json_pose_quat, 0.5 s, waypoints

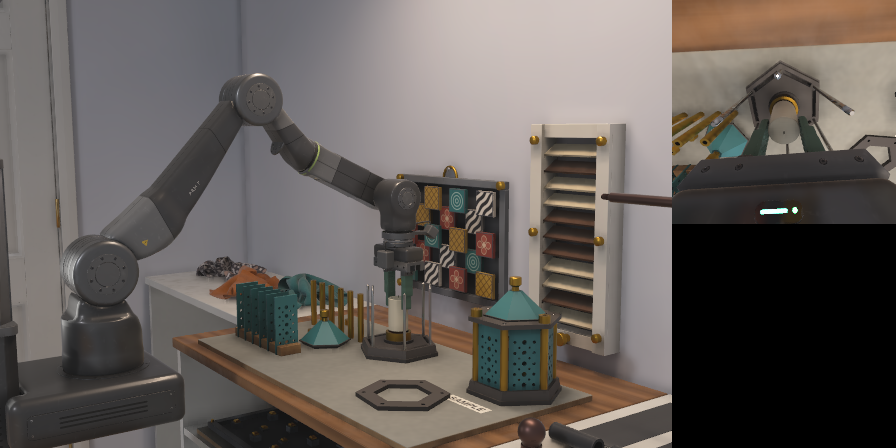R 668 -90 941, 0 0 -100, 6 -100 0, 41. Base. Camera -364 -1486 1325, 53 84 -12, 85 -53 -1
{"arm": {"position": [0.668, -0.090, 0.941], "rotation": [0.001, 1.000, 0.029, -0.001], "gripper": 0.041}, "base": [0.000, 0.000, 0.000]}

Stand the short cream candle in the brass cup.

{"arm": {"position": [0.668, -0.090, 0.922], "rotation": [0.001, 1.000, 0.029, 0.000], "gripper": 0.037}}
